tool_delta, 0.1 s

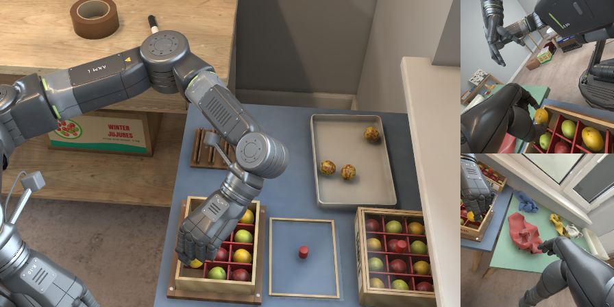R -234 847 421, 0 100 0, 90 0 -45, 96, tips 15 -12 123, 21 106 124, 4 106 125, -13 107 122, -28 104 102. L -57 948 585, -15 98 -15, 72 21 66, 16, tips 15 -25 125, 15 -67 125, 7 -44 65, -10 -41 58, -22 -41 52. Camera 1034, 0 76 66, 100 0 0

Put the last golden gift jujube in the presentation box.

R500500500 L500497510499502504485t500493499i501506499m500500500r500500500l500500500
